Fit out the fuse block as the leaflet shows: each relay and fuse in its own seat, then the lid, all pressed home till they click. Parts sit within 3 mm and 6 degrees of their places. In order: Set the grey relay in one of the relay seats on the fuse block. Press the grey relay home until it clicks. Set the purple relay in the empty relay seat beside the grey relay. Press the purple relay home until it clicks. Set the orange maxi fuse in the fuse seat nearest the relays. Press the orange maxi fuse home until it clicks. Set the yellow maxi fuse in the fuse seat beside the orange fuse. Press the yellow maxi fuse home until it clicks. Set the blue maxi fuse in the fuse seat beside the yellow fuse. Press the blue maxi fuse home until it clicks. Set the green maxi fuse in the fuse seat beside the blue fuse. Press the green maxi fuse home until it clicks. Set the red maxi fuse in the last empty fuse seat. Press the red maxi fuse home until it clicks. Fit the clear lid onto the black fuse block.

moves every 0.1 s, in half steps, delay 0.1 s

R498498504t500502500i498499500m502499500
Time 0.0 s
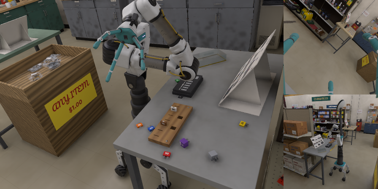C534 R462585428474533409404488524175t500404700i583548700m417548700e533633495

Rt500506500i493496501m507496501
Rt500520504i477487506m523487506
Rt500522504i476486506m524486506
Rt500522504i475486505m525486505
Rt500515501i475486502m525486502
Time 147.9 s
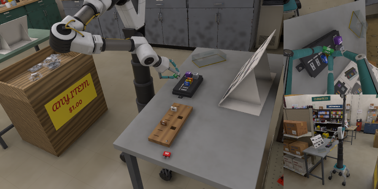C534 R525661531551569551583445492018t500470699i505506700m492504700e406570481

R539506464550544555500
R538514462548542558500e559534484
R538522462546542558500
R537530466540538554500
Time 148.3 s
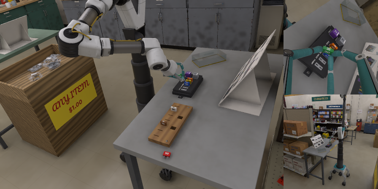C534 R530662526544569558589473464018t500470699i505506700m492504700e414575479

R531538473533532547500
R522540482521524534500
R513540489514516523500
R508528495
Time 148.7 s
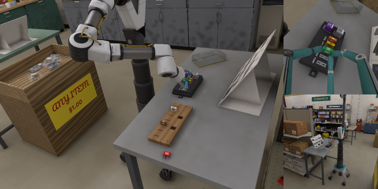C534 R534668521538567564584505446018t500470699i505506700m492504700e423581477

R502516500
hold
hold
hold
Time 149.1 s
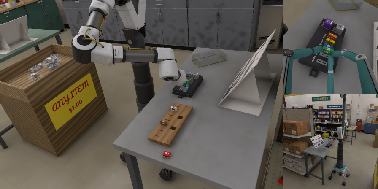C534 R535671520536567565581511443018t500470699i505506700m492504700e426584477

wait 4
R498498504
hold
hold
R494502503496506502500
R492506501494510505500
R492508503494510505500
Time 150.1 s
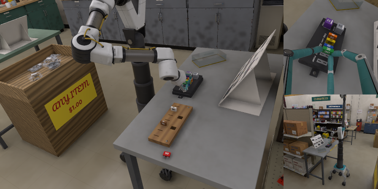C534 R535672520537568564581511442018t500470699i505506700m492504700e425584477

R496508504
R500508504
R502508504
R502508504
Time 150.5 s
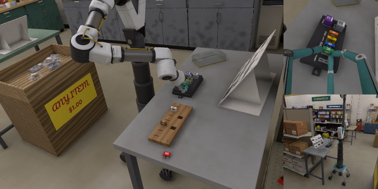C534 R534674520538570561578511439018t500470699i505506700m492504700e424583478

R500508504
R500508502
R500508500
hold
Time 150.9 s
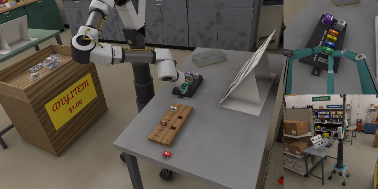C534 R535675520538570561578511439018t500470699i505506700m492504700e424584478

R502504502
hold
hold
hold
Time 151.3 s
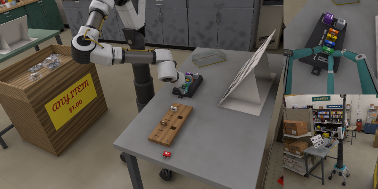C534 R535676520538570561578511439018t500470699i505506700m492504700e425584478

hold
Rt500485500i504497499
Rt500481500i506496498
Rt500480500i508495497
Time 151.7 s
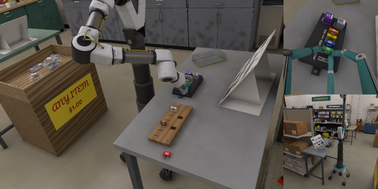C534 R535676519538570561578511439019t500469699i505506700m492504700e425584478

Rt500488500
Rt500501500i502497499
Rt500506500i496499501
Rt500507500i491501503
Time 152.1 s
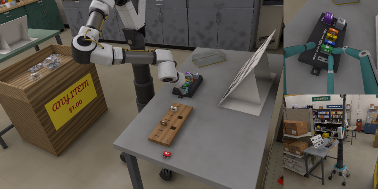C534 R535676520538570561578511439036t500449699i513503698m493504700e425585478

Rt500504500i486502502
Ri486503501
hold
Ri500499499
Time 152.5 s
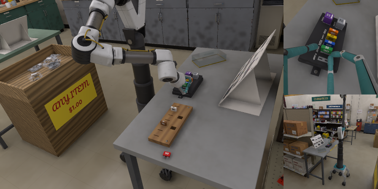C534 R535676520538570561578511439027t500456699i501506702m492504700e425584478

Ri505498498
Rt500499500i506498498
hold
R498494504i503499499
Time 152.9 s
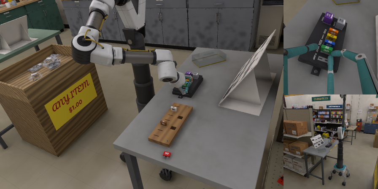C534 R535676520538570561578511439027t500456699i506505700m492504700e425584478

R500478502
R506460499496500498500i501499500
R520444500473494487500
R534440501449486475500
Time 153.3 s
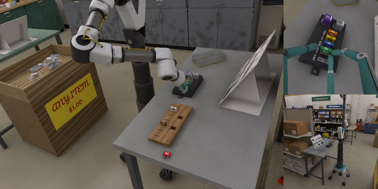C534 R535673519538570560578510439029t500456699i508504699m492504700e424583478

R537452504441484470500
R535466507447486473500
R523486506464492481500
R515500505
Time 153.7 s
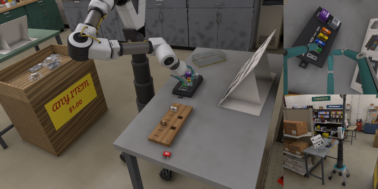C534 R541667518544579542582483446029t500456699i508504700m492504700e422581477

R506510503
R502516504
R500518502
R498522500
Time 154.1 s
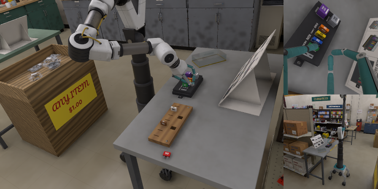C534 R542668517547580538582477448027t500457699i508504700m492504700e422582478

R496526500t500495501
R496528500t500490502
Rt500485503
Rt500482503
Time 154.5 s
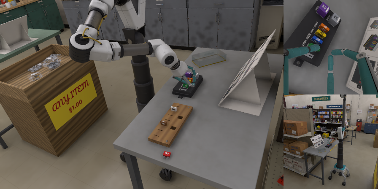C534 R543670517547580538582477448025t500461698i508504700m492504700e423583478

R496506502t500480502
R496488504t500479501
R497466506t500479500
R495448507t500485499
